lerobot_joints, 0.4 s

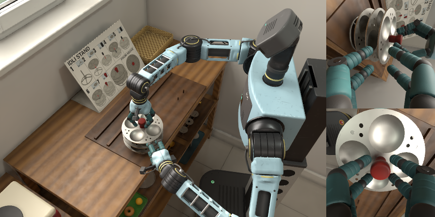R joints 88 5 -87 66 -93 92 -118, 519 23 155, 0 0 -100, 100 -2 0, 28, tips 19 -22 131, 19 22 131, -19 22 131, -19 -22 131. L joints -10 51 -2 127 -91 46 -42, 445 146 151, 47 -78 -41, 21 -35 91, 24, tips 18 20 131, 19 -20 131, -19 -20 131, -19 20 131. Torso joints 685. Base. Camera 304 780 1127, 11 -65 -75, -99 -16 0
{"right_j1.pos": 88.3, "right_j2.pos": 5.1, "right_j3.pos": -86.6, "right_j4.pos": 66.3, "right_j5.pos": -92.7, "right_j6.pos": 92.0, "right_j7.pos": -117.9, "right_grip.pos": 25, "right_thumb_x.pos": 18.7, "right_thumb_y.pos": -22.1, "right_thumb_z.pos": 131.0, "right_index_x.pos": 18.6, "right_index_y.pos": 22.4, "right_index_z.pos": 130.9, "right_middle_x.pos": -18.6, "right_middle_y.pos": 21.8, "right_middle_z.pos": 130.9, "right_ring_x.pos": -18.6, "right_ring_y.pos": -22.2, "right_ring_z.pos": 130.9, "left_j1.pos": -10.3, "left_j2.pos": 51.0, "left_j3.pos": -2.2, "left_j4.pos": 127.0, "left_j5.pos": -91.0, "left_j6.pos": 46.0, "left_j7.pos": -41.7, "left_grip.pos": 21, "left_thumb_x.pos": 18.4, "left_thumb_y.pos": 19.8, "left_thumb_z.pos": 130.8, "left_index_x.pos": 18.6, "left_index_y.pos": -19.9, "left_index_z.pos": 130.8, "left_middle_x.pos": -18.6, "left_middle_y.pos": -20.0, "left_middle_z.pos": 130.9, "left_ring_x.pos": -18.6, "left_ring_y.pos": 19.8, "left_ring_z.pos": 130.7, "t1.pos": 684.7, "forward.pos": 0.0, "left.pos": 0.0, "turn_left.pos": 0.0}

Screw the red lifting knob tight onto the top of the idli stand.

{"right_j1.pos": 88.7, "right_j2.pos": 5.1, "right_j3.pos": -87.1, "right_j4.pos": 66.4, "right_j5.pos": -92.2, "right_j6.pos": 91.9, "right_j7.pos": -156.6, "right_grip.pos": 25, "right_thumb_x.pos": 18.7, "right_thumb_y.pos": -22.5, "right_thumb_z.pos": 131.0, "right_index_x.pos": 18.6, "right_index_y.pos": 22.9, "right_index_z.pos": 130.9, "right_middle_x.pos": -18.6, "right_middle_y.pos": 21.7, "right_middle_z.pos": 131.0, "right_ring_x.pos": -18.6, "right_ring_y.pos": -22.5, "right_ring_z.pos": 131.0, "left_j1.pos": -10.3, "left_j2.pos": 50.9, "left_j3.pos": -2.2, "left_j4.pos": 127.0, "left_j5.pos": -91.0, "left_j6.pos": 46.0, "left_j7.pos": -41.6, "left_grip.pos": 21, "left_thumb_x.pos": 18.4, "left_thumb_y.pos": 19.9, "left_thumb_z.pos": 130.4, "left_index_x.pos": 18.6, "left_index_y.pos": -20.1, "left_index_z.pos": 130.7, "left_middle_x.pos": -18.6, "left_middle_y.pos": -20.3, "left_middle_z.pos": 131.5, "left_ring_x.pos": -18.6, "left_ring_y.pos": 20.5, "left_ring_z.pos": 130.8, "t1.pos": 684.7, "forward.pos": 0.0, "left.pos": 0.0, "turn_left.pos": 0.0}
